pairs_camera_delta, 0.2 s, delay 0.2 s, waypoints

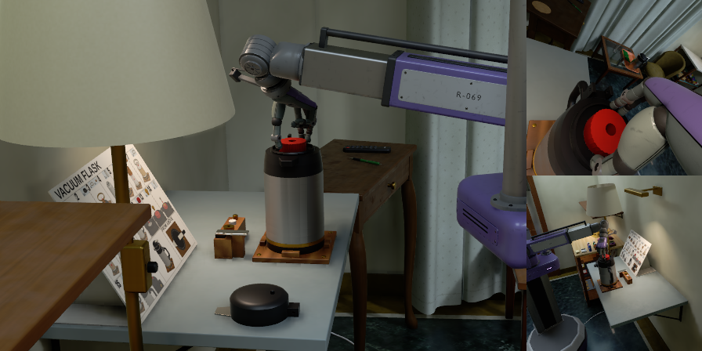R 64 -79 1800, 2 95 30, 71 -23 67, 68, tips 15 6 122, 24 89 123, 6 89 123, -8 30 75, -18 31 67. Base. Camera 694, -4 -96 -28

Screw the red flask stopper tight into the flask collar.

position x=-1 y=-4 z=+1 rotation rx=-1.7 ry=-34.5 rz=-11.7 grip=+1 thumb thumb_x=-1 thumb_y=+0 thumb_z=+0 index index_x=+0 index_y=+0 index_z=+0 middle middle_x=+0 middle_y=-1 middle_z=+0 ring ring_x=-1 ring_y=+1 ring_z=+3 little little_x=+0 little_y=+1 little_z=+4 | base forward=+0 left=+0 turn_left=+0.1
